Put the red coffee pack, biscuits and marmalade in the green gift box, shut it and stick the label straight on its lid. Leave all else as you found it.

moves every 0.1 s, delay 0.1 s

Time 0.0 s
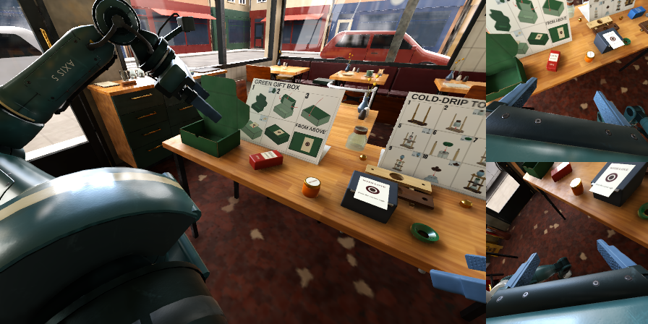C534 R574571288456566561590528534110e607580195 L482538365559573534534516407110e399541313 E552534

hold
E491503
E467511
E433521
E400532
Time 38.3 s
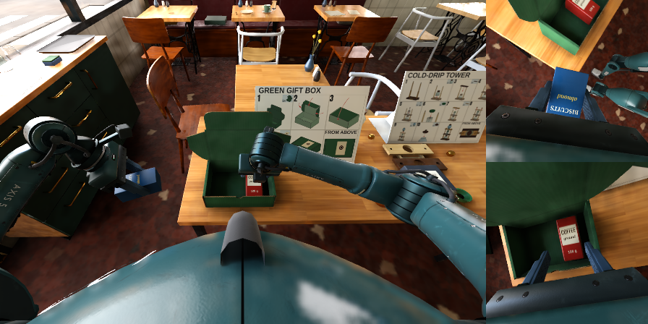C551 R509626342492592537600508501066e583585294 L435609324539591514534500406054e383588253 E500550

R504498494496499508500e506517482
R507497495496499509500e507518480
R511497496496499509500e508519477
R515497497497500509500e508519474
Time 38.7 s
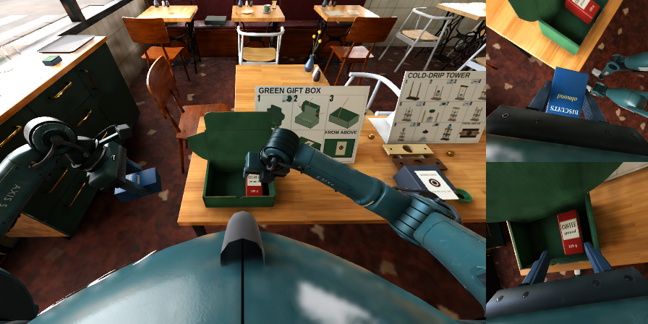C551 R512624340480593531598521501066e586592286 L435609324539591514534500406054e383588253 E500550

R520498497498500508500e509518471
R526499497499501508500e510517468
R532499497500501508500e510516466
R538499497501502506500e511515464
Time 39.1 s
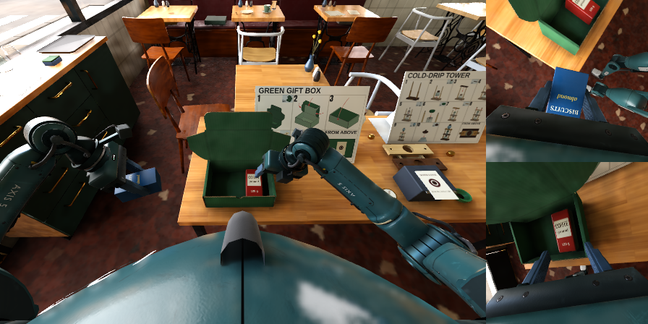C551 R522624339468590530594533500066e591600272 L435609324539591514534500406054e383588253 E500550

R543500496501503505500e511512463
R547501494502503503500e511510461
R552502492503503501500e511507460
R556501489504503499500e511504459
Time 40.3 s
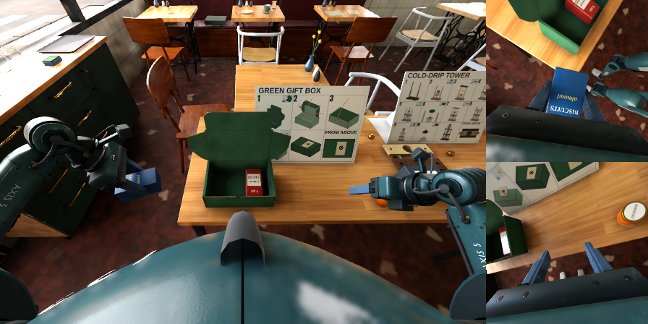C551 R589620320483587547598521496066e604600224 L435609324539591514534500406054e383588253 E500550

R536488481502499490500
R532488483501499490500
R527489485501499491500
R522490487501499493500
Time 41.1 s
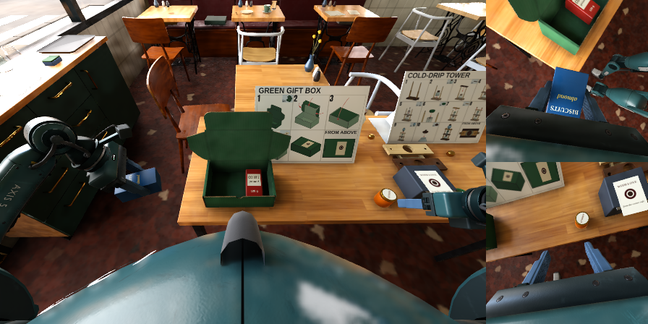C551 R609612309500587549600500499066e607593212 L435609324539591514534500406054e383588253 E500550

R501500499
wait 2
R500500500
R502502502500500500521
R506506506
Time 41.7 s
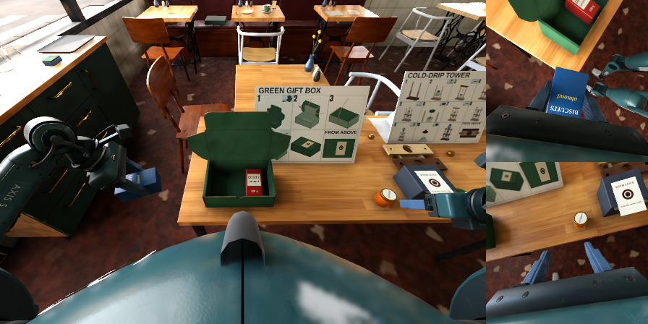C551 R609612309501587549600500499066e607593212 L435609324539591514534500406054e383588253 E500550

R512513513
R519520520
R524526525
R525530527
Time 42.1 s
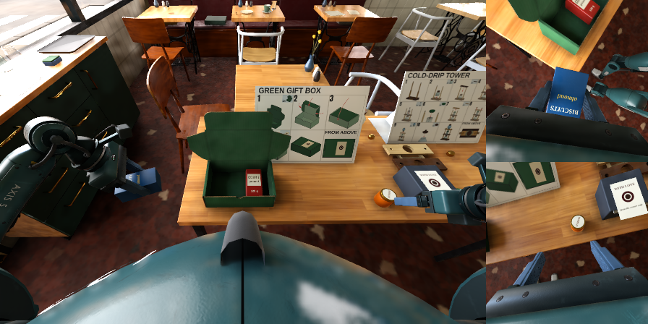C551 R615619315500587549600500499087e610593218 L435609324539591514534500406054e383588253 E500550

R522532526
R516533523
R511528518
R507520512
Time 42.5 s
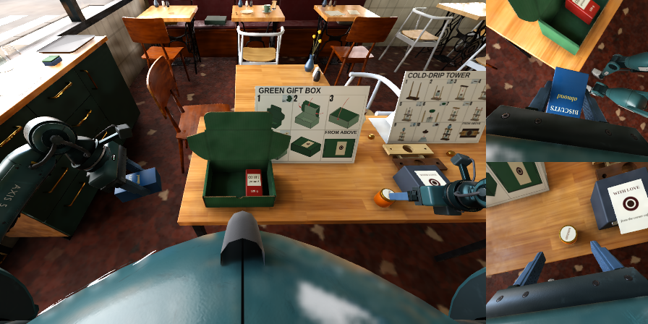C551 R624632326500588548600500499087e610594226 L435609324539591514534500406054e383588253 E500550

R503512507
hold
hold
hold
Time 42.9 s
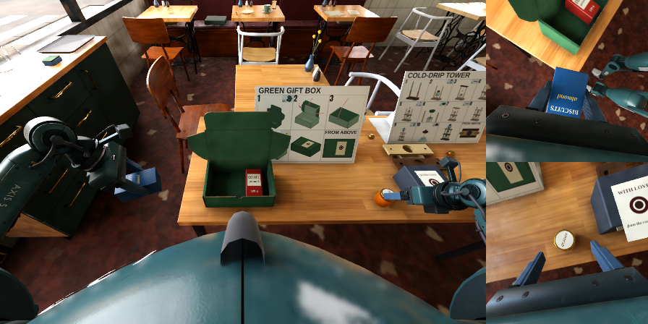C551 R625637328501587549600500499087e610595227 L435609324539591514534500406054e383588253 E500550

R499504502
R499508505
R498514509
R498519511
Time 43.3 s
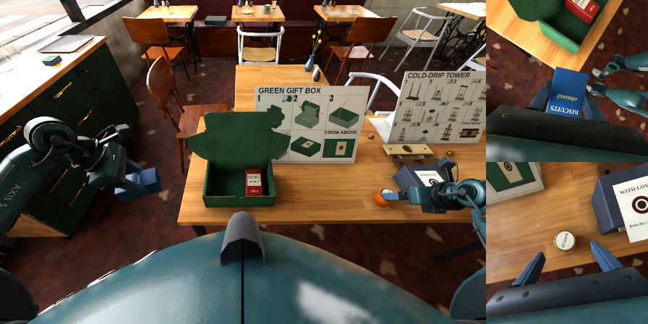C551 R625639330501587549600500499087e609596229 L435609324539591514534500406054e383588253 E500550

R498521512
R499520512
R500519511
R501518509
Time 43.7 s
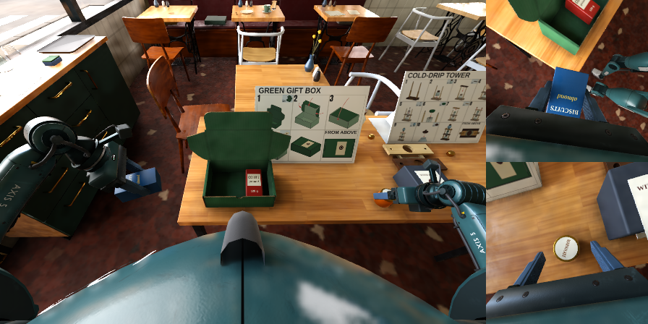C551 R624648335501587549600500499087e607598235 L435609324539591514534500406054e383588253 E500550

R500513507
R500508504
R500504502
hold
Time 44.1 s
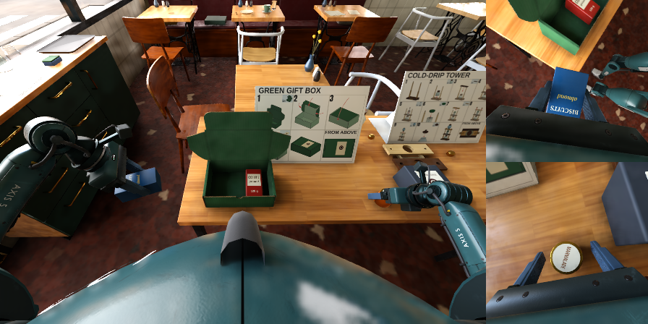C551 R624653337501587549600499499087e606599237 L435609324539591514534500406054e383588253 E500550

R500500500500501501500
R500500500500501501460
R500500500500500500460
R500499500500500500460
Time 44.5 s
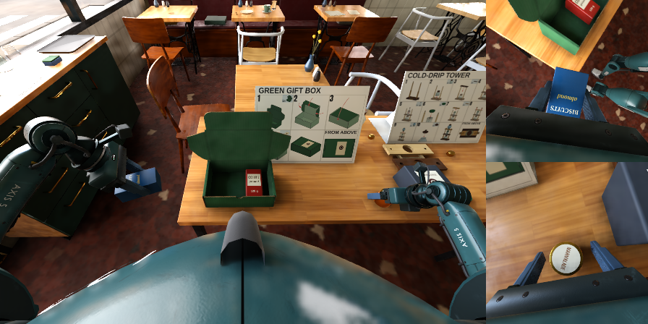C551 R624653338500587549600500498087e606599237 L435609324539591514534500406054e383588253 E500550

hold
R501500500500500500460
R501500500500500500460
R500500500500500500460
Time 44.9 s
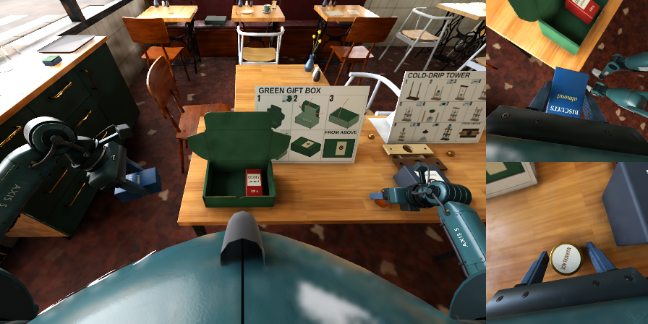C551 R624653338501587549600500498063e606599237 L435609324539591514534500406054e383588253 E500550

R500500500500500500460
R500500500500500500460
R500500500500500500490
R500500500500500500490
R500500500500500500490
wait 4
R500496499e498502499 L505501501500501500500
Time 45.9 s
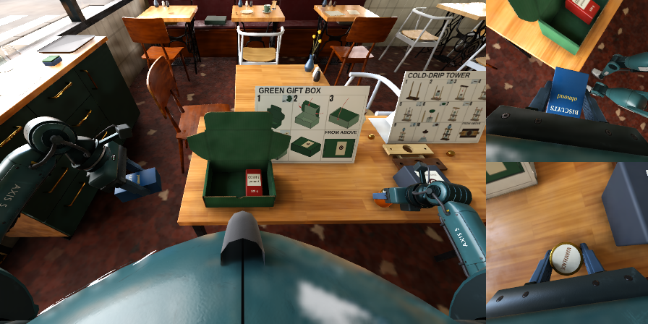C551 R624653338500587549600500498051e606599237 L435609324539591514534500406054e383588253 E500550

R500491499 L512503503500502500500
R500481499 L522506506500504500500
R499473498500499499500 L531508508500506500500
R497467495500497500500 L536510510500507500500
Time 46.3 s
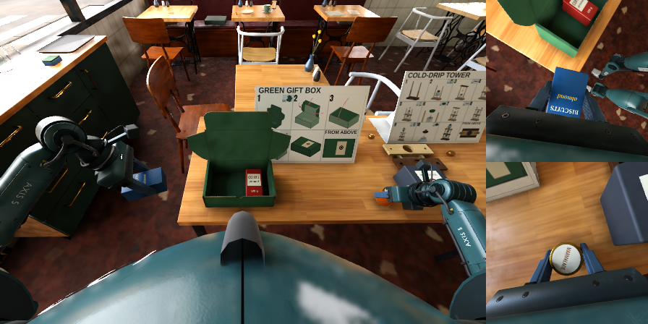C551 R624647337501587549600500499051e607598236 L442611326540591512530500405054e388590259 E500550

R493464491500495500500 L539510510500507500500
R488460488500492500500 L540510511500507500500
R482460485500490500500e510489487 L540510511501507500500e528512522
R475463484500488500500e507491487 L540511510501508499500e529511520
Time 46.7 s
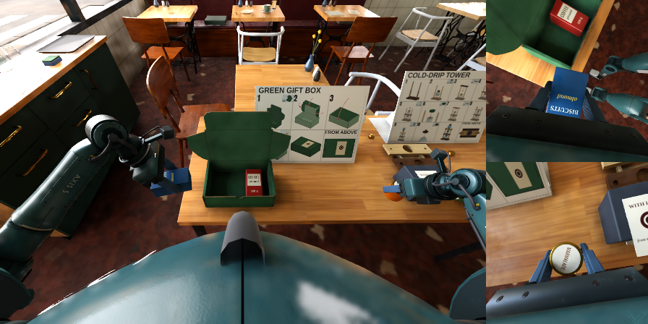C551 R620631333497587549600500507051e612593231 L459616330540591508520499402054e399595270 E500550

R468469483500487500500e505493488 L539511510500508499500e529508520
R461476483500486501500 L539510511500507500500
R457481483499486501500 L539510511501507500500
R454483483499486500500 L538510510501507500500
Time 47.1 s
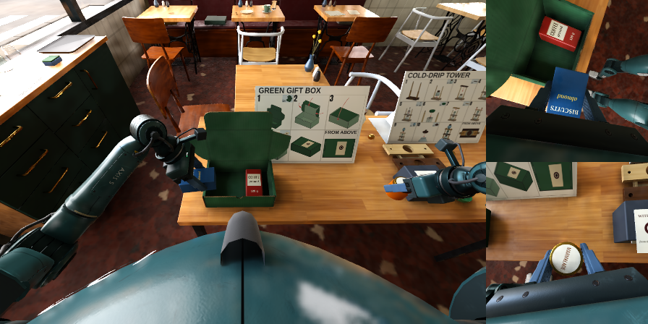C551 R606619326487587548597500526051e614591226 L476621335542591503509499400054e411598279 E500550

R453483484500486500500 L533509508500506500500
R455484484500487501500 L524506506500505500500
R460486485500489501500 L515504504501503500500
R470490489500492501500e499501503 L507502502
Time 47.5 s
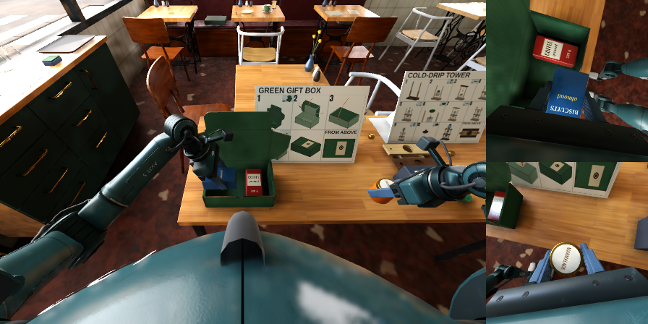C551 R587612319479587544590500544051e615589225 L488624338541591500500500400054e419597284 E500550

R481493494500494500500e499502504
R491497497
R498499499 L500499500
hold
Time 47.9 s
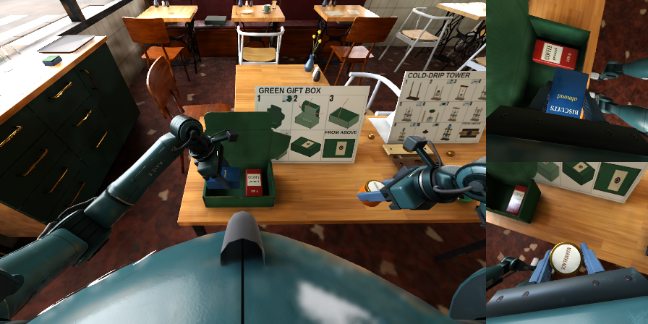C551 R580610316476587543587500550051e614590226 L489625338542591500500500400054e420597284 E500550

hold
hold
L500503502
L500507504
L500513508
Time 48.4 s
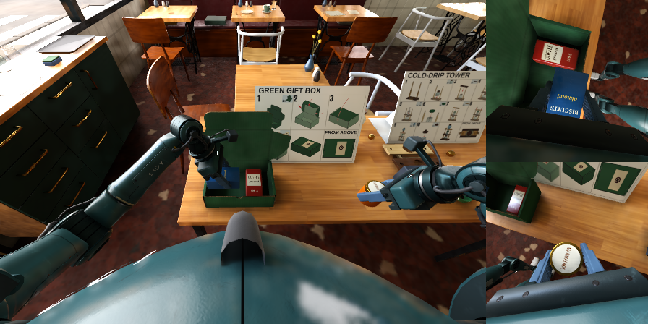C551 R580610316476587543587500550051e614590226 L489626339542591500500500400054e420598284 E500550

L500519510e507503500
L500523508e507505497
L500524504500500500500
L500524501
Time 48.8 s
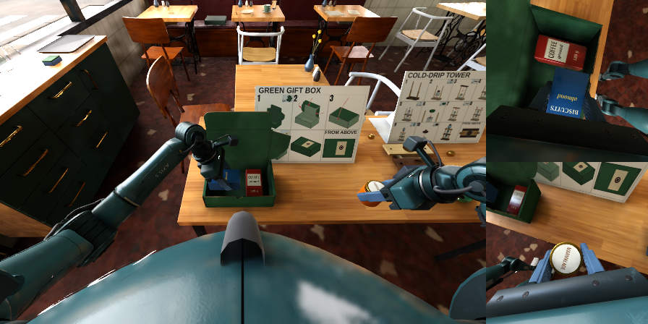C551 R580609316476587543587500550051e614590226 L490635343542591500500500400054e422599283 E500550

L500525499
L500525499
L500524500
L500520500
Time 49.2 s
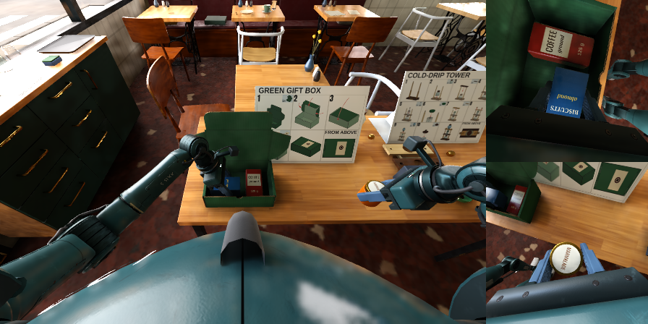C551 R580609316476587543587500550051e614590226 L490647343542591500500500400054e423601282 E500550

L500514499
L500509499
L500505500500500500510
L500502500500500500509
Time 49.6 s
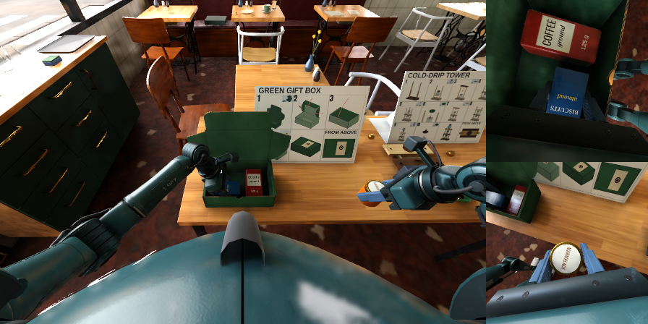C551 R580609316476587543587500550051e614590226 L490650343542591500500500400059e424601281 E500550

hold
hold
hold
hold
R495493501 L499495500
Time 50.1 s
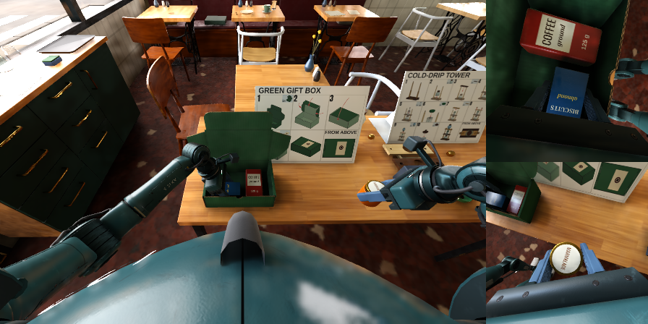C551 R580609316476587543587500550051e614590226 L490650342542591500500500400063e424601281 E500550

R489485503 L499489500
R481474506500501500500 L500479501e499498503
R474464508 L501472501e499496504
R470458509500502501500e507489552 L501467501e498494507
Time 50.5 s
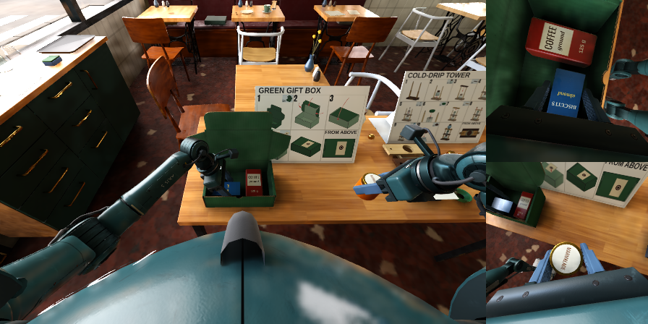C551 R572599319476587543587500549051e618588237 L490642343542591500500500400063e423600282 E500550

R468456510e507481557 L499465500e496493508
R467458510500502500500e504477559 L499462498500499500500e495493507
R467462510501503500500e493481559 L497462495500497500500e495494505
R465470511501504501500e486485555 L492472491500491500500
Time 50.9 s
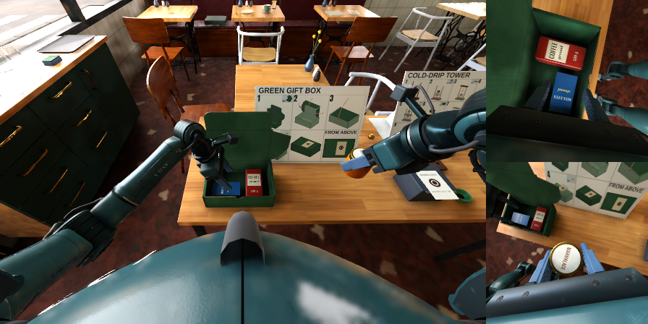C551 R558582323478587544589499546051e618580262 L489627341542591501502501400063e421598284 E500550

R463479512501505502500e484484550 L486484489499485500500
R462491512502507501500e483486542 L483492488499482500500
R460501511502509501500e479488538 L483493487500481500500
R458511511502511501500e477490534 L482493487500481500500
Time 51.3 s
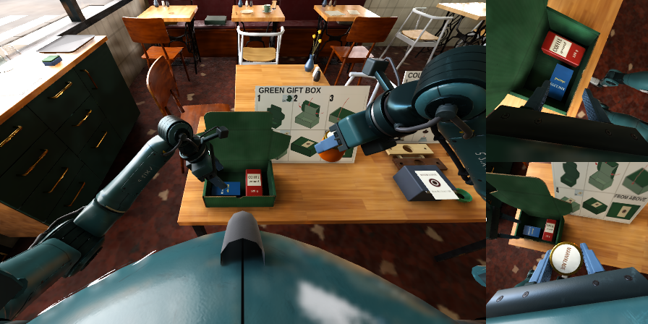C551 R542577328482586547593499536051e610574282 L483621336540591511526500404063e415600278 E500550

R456520512503512502500e475491531 L482494487500481501500
R456526512503513502500e473492530 L482493487500481501500
R456529512502513502500e469491530 L482493487500481500500
R458530513502512501500e467490528 L482493487499481500500
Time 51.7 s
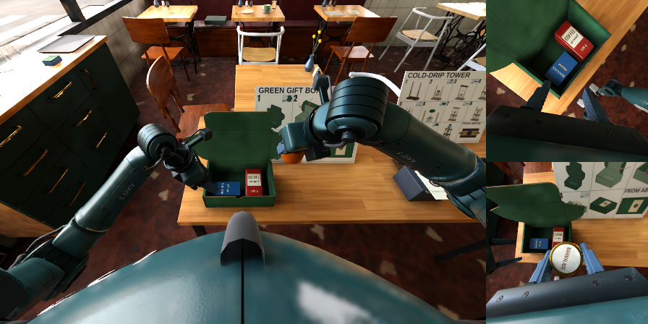C551 R524587333491584553598499518051e598570295 L475618331535591522552500415063e410603269 E500550

R460530513501510501500e466490525 L481493487499481501500e486498486
R463531513500508501500e466500518 L481493487500481501500e480494488
R464532514499506501500e466503514 L481493487500481501500e478491490
R466534514498504501500e468503511 L482493487500481500500e479490491
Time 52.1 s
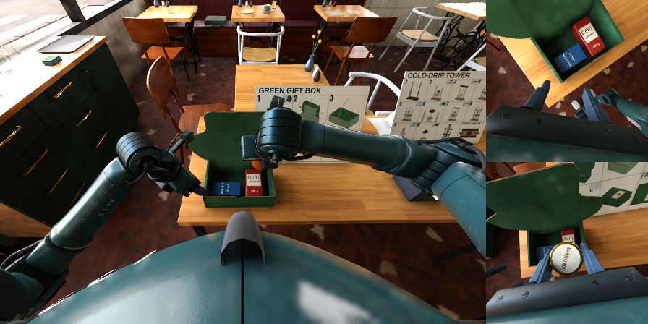C551 R508601339498584554600499505051e583568304 L467615325527591531574500433063e402601264 E500550

R469533516498503501500e470506507 L483494488500483500500e480489493
R471534516498502501500e470512503 L487496491500487500500e485491496
R472535515497502501500e470514501 L492497494500492500500e490492498
R473534514497502501500 L496498497499496500500
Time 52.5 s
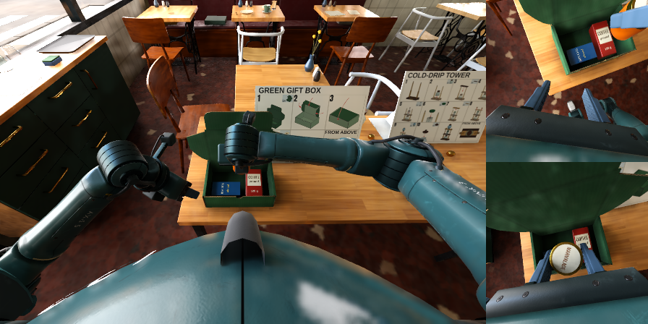C551 R496615346500586552600499501051e570572307 L461613321521591535586500449063e396597261 E500550

R474531513497501501500
R480524510
R487516506498500500500
R494507503
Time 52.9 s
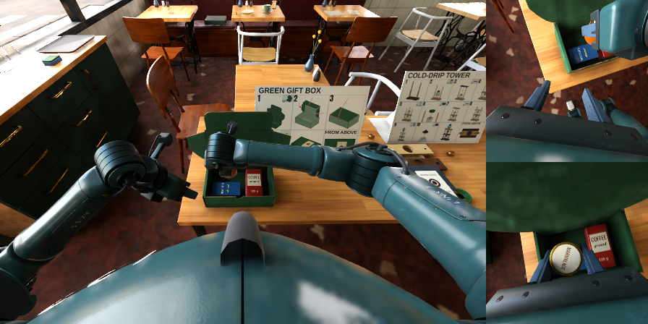C551 R487626351501587549600499500051e560575306 L461613321521591535587499450063e395597262 E500550

hold
R500500500500500501500
R500500499
hold
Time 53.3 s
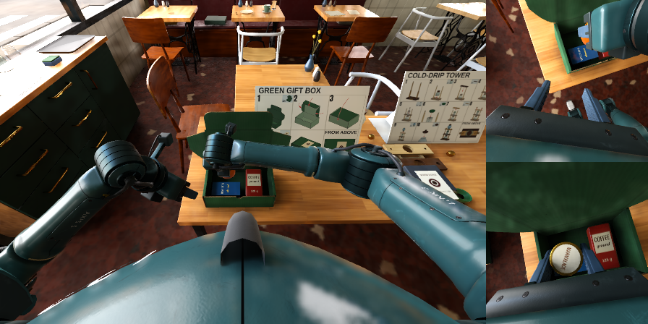C551 R487626351500587549600500500051e560575306 L461613321521591535587499450063e395597262 E500550

R500500500
R500502503
R500504506
R500507511
R500511516500499500500
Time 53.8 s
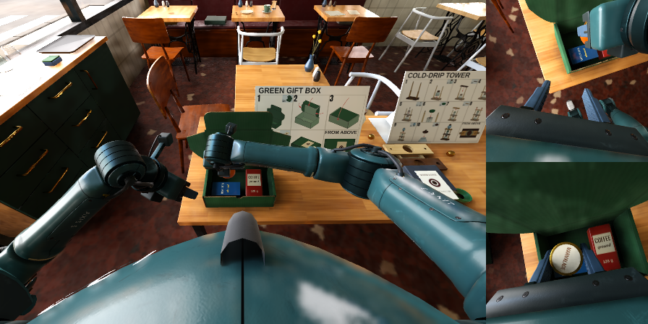C551 R487628353500587549600500499051e559576306 L461613321521591535587500450063e395597262 E500550

R501514518
R501516517
R501518513
R500521507
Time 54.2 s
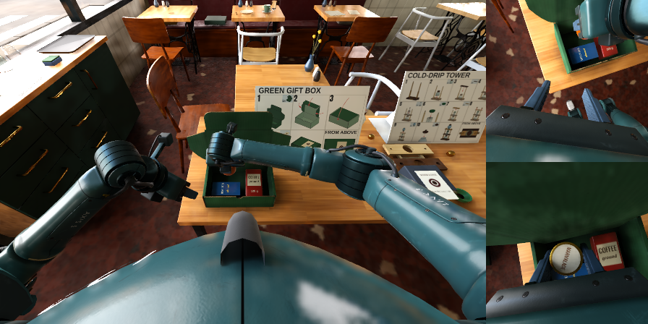C551 R487634360500587549600500500051e556577305 L461613321521591535587500450063e395597262 E500550

R500523503
R500524501
R500525499500499500500
R499523499
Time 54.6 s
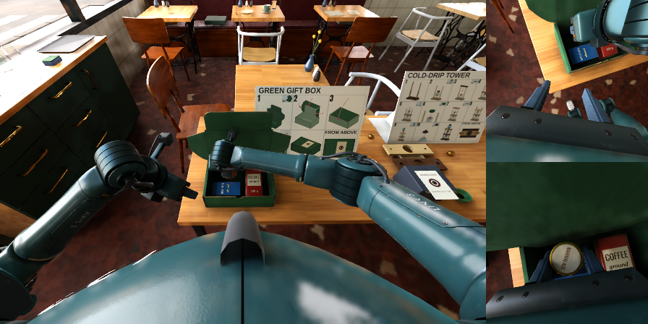C551 R487644362500587549600500500051e554581303 L461613321521591535587500450063e395597262 E500550

R500519499
R500514500
R500509500
R500507499500500500510e498498501
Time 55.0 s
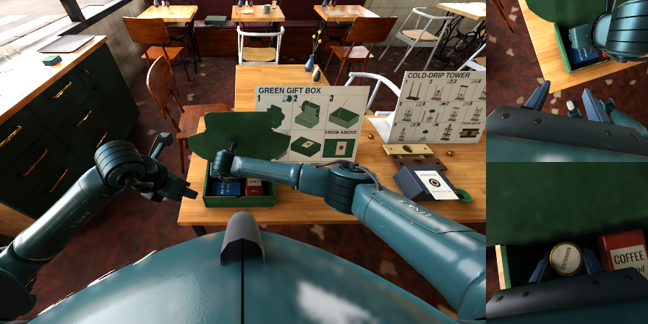C551 R487651362500587549600500501051e552583302 L461613321521591535587500450063e395597262 E500550

R500507499499500500508 L500501501
hold
R500500500500500501500
hold
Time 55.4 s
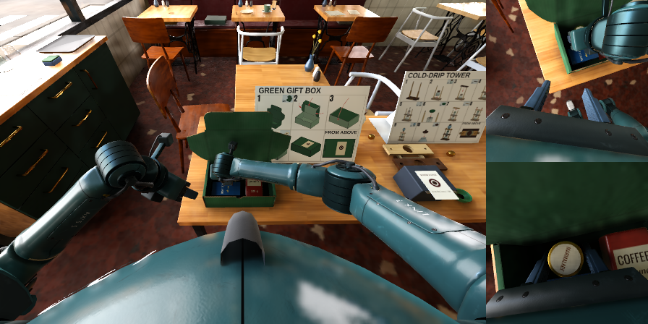C551 R487653362500587549600500501059e551582302 L461613321521591535587499450063e395597262 E500550

hold
hold
R500495500 L499500500499498499468
R500489500 L499500500497496497500
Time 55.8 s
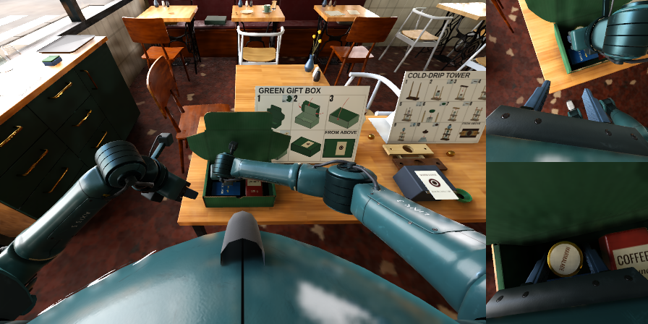C551 R487653362499587549600500501059e552582302 L461613321521591535587499450062e396597262 E500550

R500480500 L498500500494493495500
R500472499 L497501501491490493500
R500464495 L496501501489488491500
R501459490 L496500501489488490500
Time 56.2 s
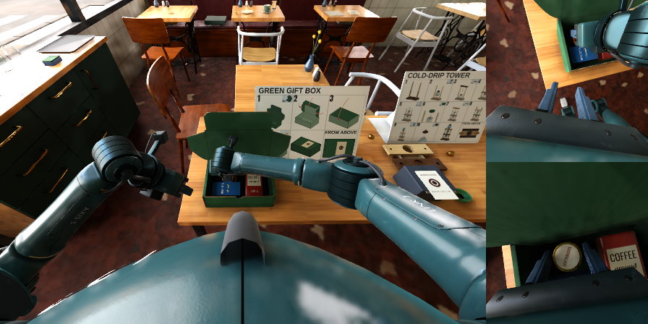C551 R487643361499587549600500501059e556578305 L460613321525593528591487462031e397598261 E500550

R506459484500498500500 L496500501489488491500e495496501
R514463479499496500500 L496500501489487491500e492493502
R526472475498493499500 L496499502489487491500
R535481473498490499500 L496499502489487491500
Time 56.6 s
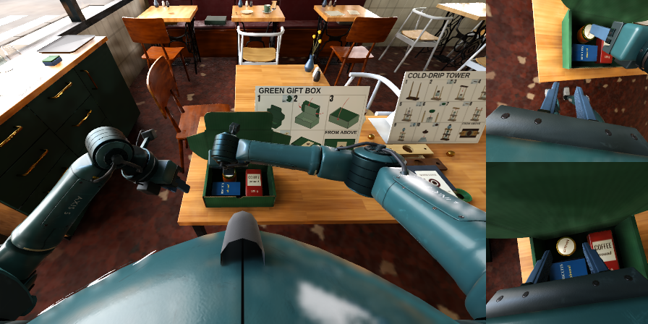C551 R491626353497587548600500505059e568573306 L458613322534592518594469483031e395597261 E500550

R541487472498488499500 L497499503489488491500
R543489471498488499500e554487487 L498497505489488491500
R543489471498487499500 L498495508489488491500e498495507
R544489471497487499500 L498493512489487492500e496492512
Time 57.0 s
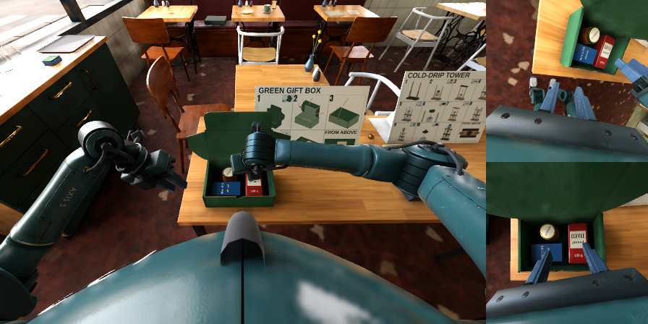C551 R508621341490589545598499522059e591568301 L457612323544589510589455506031e396597262 E500550

R544489471497487499500 L499491516488487493500e499492517
R543489471497487499500 L501488520487488493500e500489521
R542490472498488499500 L502485523487488494500e504488525
R538491474498489499500 L502484526487488494500e505487527
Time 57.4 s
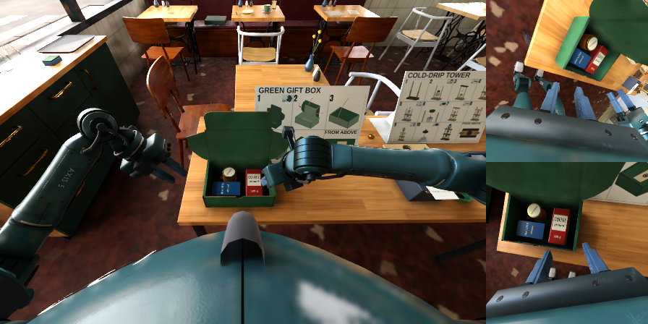C551 R527616329483590539592499540059e612561288 L456608331552585502581450531031e396592271 E500550

R529493480498491499500 L503483528487488494500e505485528
R518496488498494500500 L502483529487488494500e508486527
R509498495 L502483529487488494500e510486526
L502483528487488494500e507482525
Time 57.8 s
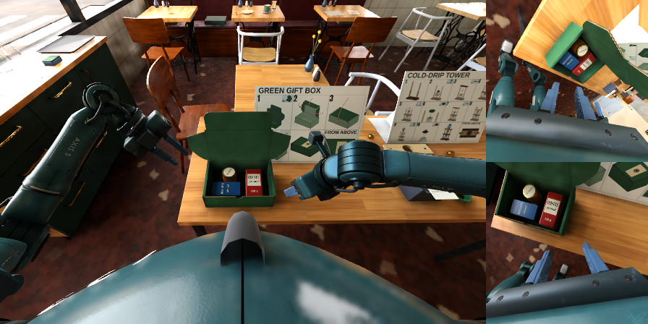C551 R537613321479591535587500550059e621556278 L457600343560580495569451554031e400586283 E500550

L502482528487488495500e508482524
L502483528487487495500
L503484525487487495500
R500500500 L504486522487487495500
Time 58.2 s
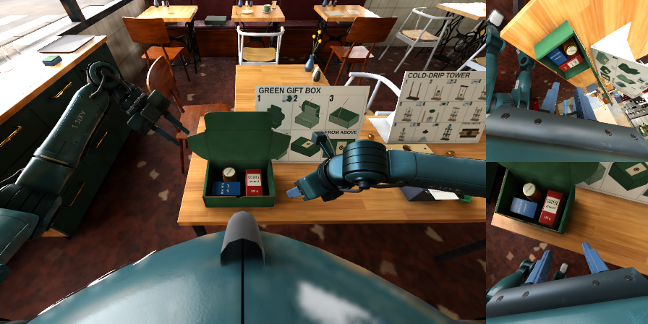C551 R538613321479591535587500550059e621556278 L458593355568573492553460575031e404579293 E500550

L504488519487487495500
L504489516488486496500
L504490513488486497500
L504492511488486497500
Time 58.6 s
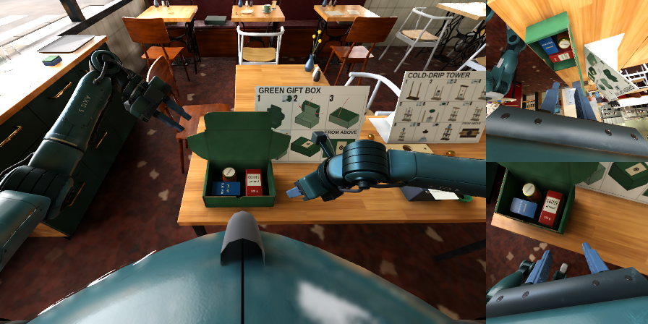C551 R538613321479591535587500550059e621556278 L460587363574567492534473590031e408576297 E500550

L504493509488486497500
L504493508488486497500
L504493508489486498500
L504494507489487498500
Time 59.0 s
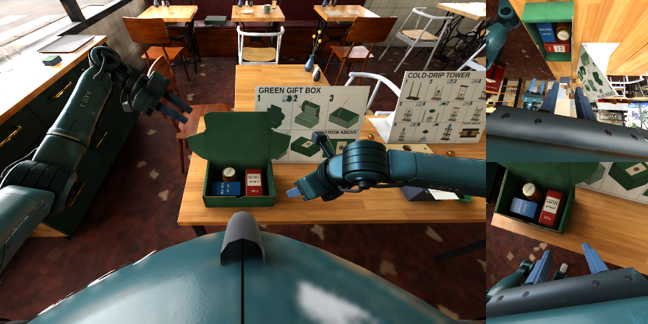C551 R538613321479591535587500550059e621556278 L462584366578562496514489598031e410575298 E500550

L503496506492490498500
L501498504495494499500
L500499502498497500500
hold
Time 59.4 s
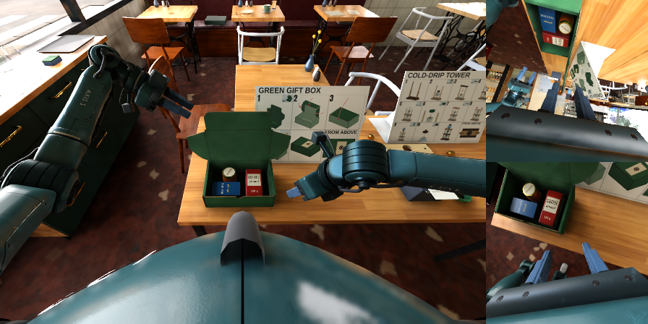C551 R538613321479591535587500550059e621556278 L463582369580560500501500600031e410575299 E500550

L500500500500500500500
hold
L501500499
L504502499
L508504499
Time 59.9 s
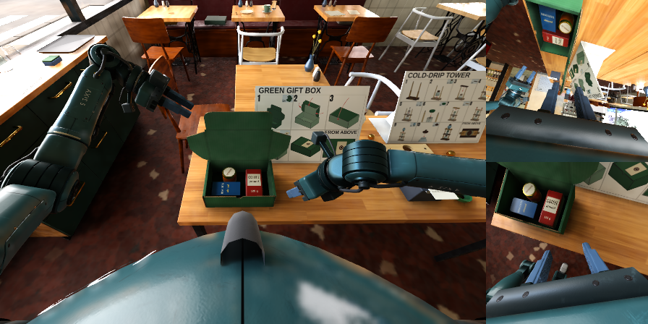C551 R538613321479591535587500550059e621556278 L463583368580560500500500600031e410575299 E500550

L515507499501500500500
L521510499
L523512499501499500500
L521512499
